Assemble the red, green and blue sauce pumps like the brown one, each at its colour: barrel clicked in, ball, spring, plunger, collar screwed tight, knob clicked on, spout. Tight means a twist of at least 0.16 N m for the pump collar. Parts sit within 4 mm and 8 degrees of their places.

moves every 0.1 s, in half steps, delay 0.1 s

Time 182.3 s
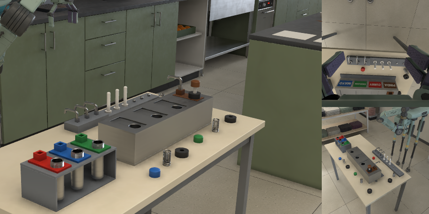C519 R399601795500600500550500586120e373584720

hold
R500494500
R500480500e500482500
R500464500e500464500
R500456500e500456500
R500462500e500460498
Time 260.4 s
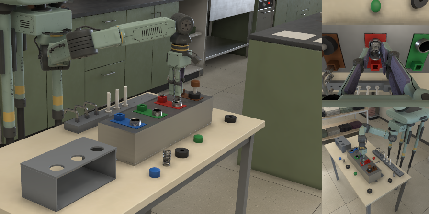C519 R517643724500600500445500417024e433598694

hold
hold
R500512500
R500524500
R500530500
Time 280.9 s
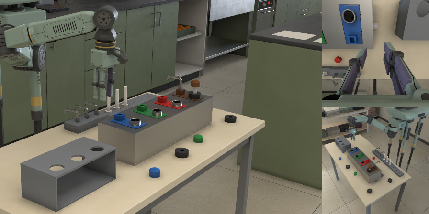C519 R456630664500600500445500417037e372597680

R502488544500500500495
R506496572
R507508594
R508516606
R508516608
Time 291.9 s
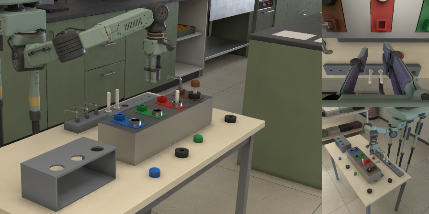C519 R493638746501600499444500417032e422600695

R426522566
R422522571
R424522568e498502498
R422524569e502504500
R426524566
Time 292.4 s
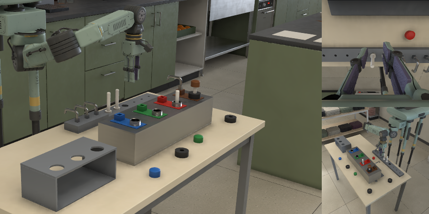C519 R472644764501600499444500417032e419600693

R429526562
R447528549
R466528530
R485518515
R496506504
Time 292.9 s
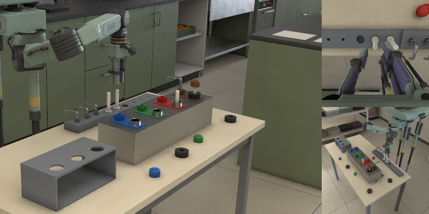C519 R458651776501600499444500417032e420599695

hold
R500500500
R500504500
R500518500
R502534500
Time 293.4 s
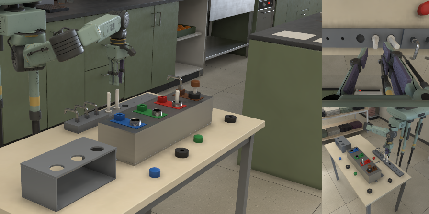C519 R458652776500600500444500417032e420599695

R502544500
R500548500
R500544500
R500536500e506524496
R498520500e504516498
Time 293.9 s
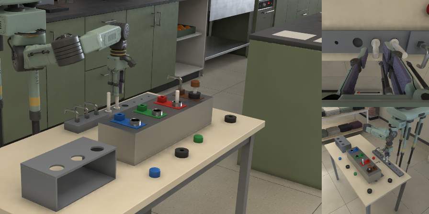C519 R458663776500600500444500417032e422604694

hold
R500500500
R502498500500500500468
hold
R500500500
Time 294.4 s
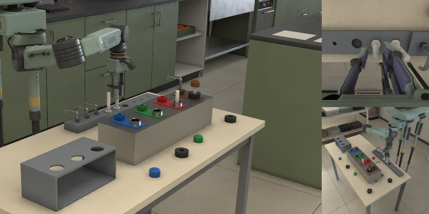C519 R458665776500600500444500417030e422606693

hold
hold
hold
hold
hold
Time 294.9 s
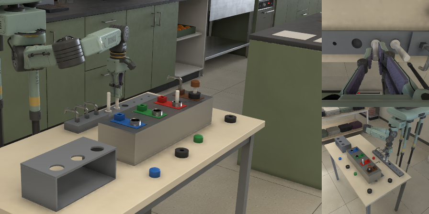C519 R458665776500600500444500417011e422606693

hold
hold
hold
hold
R500478500
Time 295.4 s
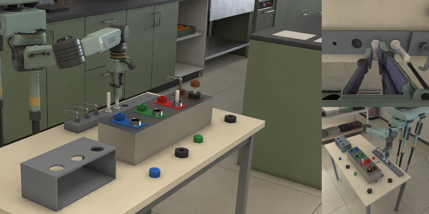C519 R458665776500600500444500417011e422606693

R500452498
R504428492
R511414481
R522416461
R529424442e473490487
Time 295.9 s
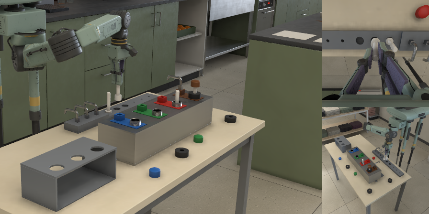C519 R459648773501600500444500417011e419600694

R536440428
R543452417
R545466413
R547474409
R549478407e469482492
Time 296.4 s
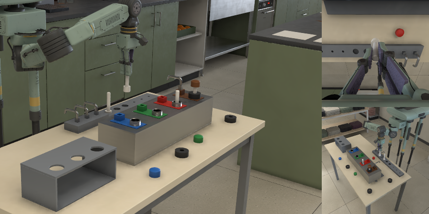C519 R470634753500600501444500417011e412599689

R547480409e474476495
R547480409e486490497
R549482407
R549484405
R547482409
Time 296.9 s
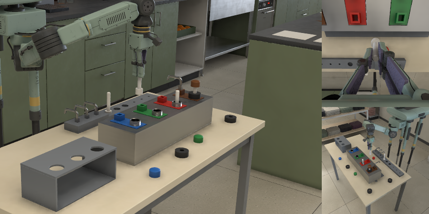C519 R483629728500600501444500417011e407597688

R549482409
R549486409
R547498409
R545512415
R533530440
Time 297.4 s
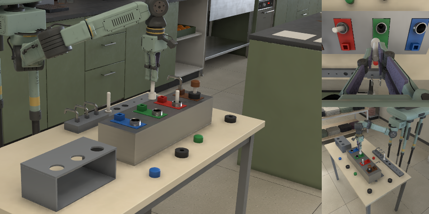C519 R496626703500600501444500417011e412596690

R516538471
R505526490
hold
hold
hold
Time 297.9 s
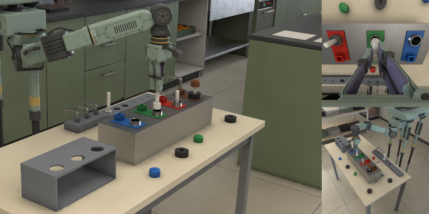C519 R499631697500600500444500417011e413600690

R502508500
R504516500
R502522500
R502524500
R500530500e496506494
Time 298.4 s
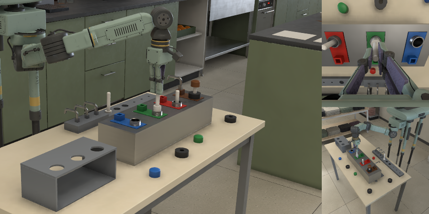C519 R499634697500600500444500417011e414601690

R502542500e492500494
R500550500e494506492
R500554500
R500554500
R500550500
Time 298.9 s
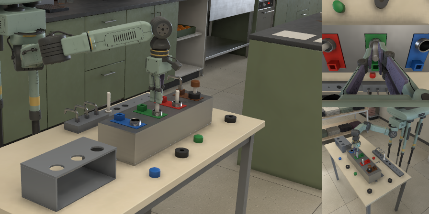C519 R499644697501600499444500417011e412602688

R500536500
hold
hold
R502510500
R502502500502498502517
